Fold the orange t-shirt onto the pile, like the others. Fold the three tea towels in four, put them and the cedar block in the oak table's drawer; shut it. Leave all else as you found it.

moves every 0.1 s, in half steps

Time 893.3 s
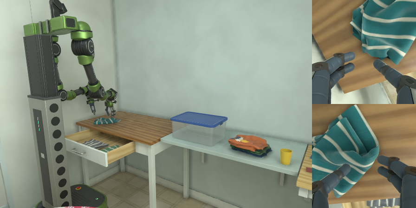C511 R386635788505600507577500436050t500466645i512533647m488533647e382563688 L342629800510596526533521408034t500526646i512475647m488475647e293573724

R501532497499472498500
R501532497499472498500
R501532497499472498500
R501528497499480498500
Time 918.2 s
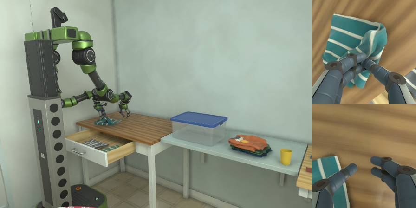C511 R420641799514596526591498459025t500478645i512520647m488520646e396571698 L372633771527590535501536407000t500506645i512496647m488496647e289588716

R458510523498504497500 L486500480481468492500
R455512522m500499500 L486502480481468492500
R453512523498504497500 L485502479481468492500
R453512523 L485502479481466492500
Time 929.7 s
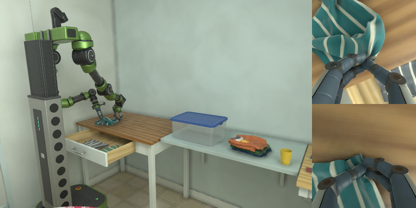C511 R402650805509598517590500456000t500495640i512507644m488507643e392562711 L368633765523594525534517408000t500506645i512496647m488496647e284588712

R497464495t500501501i500497499m500498500
R496464493
R497472495t500502500i500496499
Ri500495499m500496499
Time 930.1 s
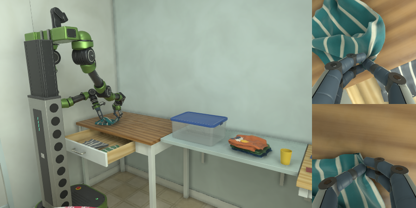C511 R402645805509598517590500456000t500495641i512508645m488508644e391565707 L368633765523594525534517408000t500506645i512496647m488496647e284588712

R499492498t500503499
hold
Rt500504499i500494498
Rm500496499
hold
Rt500505498m500495498
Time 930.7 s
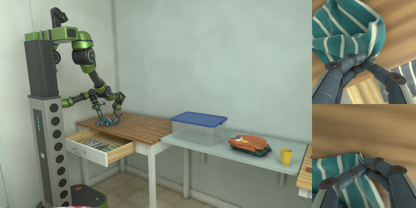C511 R402644805508598517590500456000t500495642i512507646m488508645e391565707 L368633765523594525534517408000t500506645i512496647m488496647e284588712

R501490497i500493497e501490502 L501490497e501492502
R501474497e501474502 L501474497e501476502
R501452497e501458502 L501454497e501460502
R499436498e500448500 L499438498e501448502
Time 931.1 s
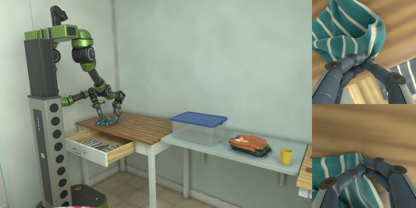C511 R402641805509598517590500456000t500495642i512507645m488508645e391563707 L368630765523594525534517408000t500506645i512496647m488496647e284585712

R498432497e500446500 L499432498e503444501
R498436497e500444500 L499434498e504444502
R500442496e501442502 L499442498e501444502
R501448497e501440506 L499448498e501444502
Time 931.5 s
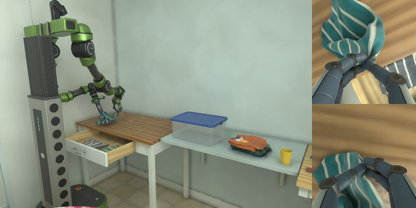C511 R402629805509598517590500456000t500495642i512507645m488508645e391554706 L368618765523594525534517408000t500506645i512496647m488496647e284576712

R501458497e502438508 L499460498e500446500
hold
hold
L501496497
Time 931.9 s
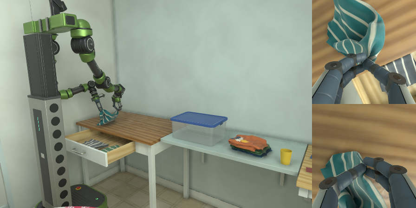C511 R402625805509598517590500456000t500495642i512507645m488508645e391546707 L368615765523594525534517408000t500506645i512496647m488497647e284569712

hold
hold
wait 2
R499494498500502500500 L496498498
R500482507503506498500 L483488499500494500500
